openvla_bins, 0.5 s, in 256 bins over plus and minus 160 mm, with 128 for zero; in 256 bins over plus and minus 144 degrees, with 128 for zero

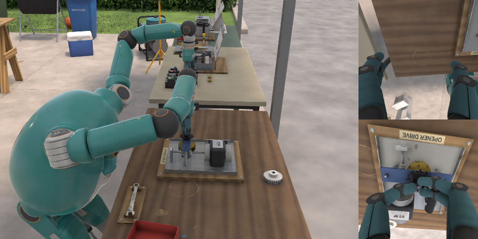R 29 54 1492, -1 90 44, -10 -43 90, 2, tips 0 -11 129, 12 7 130, -12 9 131. L 42 -195 1757, 0 90 44, -21 43 -88, 126, tips 0 75 145, 12 -74 147, -12 -74 147. Base. Camera 829, 0 -90 -44

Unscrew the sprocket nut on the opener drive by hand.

130 127 129 128 76 103 0 128 128 128 128 128 128 128 128 128 128 128 128 128 128 128 255 128 128 128 128 128 128 128 128 128 128 128 128
